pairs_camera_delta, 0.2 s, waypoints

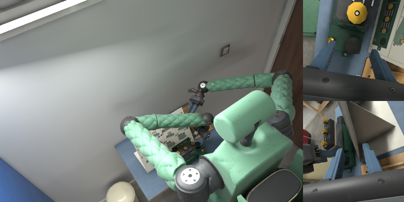R 282 82 1778, -47 88 -2, -43 -21 88, 35. L 325 270 1711, -13 74 66, -53 -62 58, 66. Base. Camera 1636, -10 -64 -76

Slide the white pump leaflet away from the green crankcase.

R: position x=-14 y=+26 z=-1 rotation rx=+0.0 ry=+0.1 rz=+0.0 | L: position x=-15 y=-12 z=-45 rotation rx=-0.1 ry=+0.0 rz=-0.1 grip=+4 | base forward=+0 left=+0 turn_left=+0.0
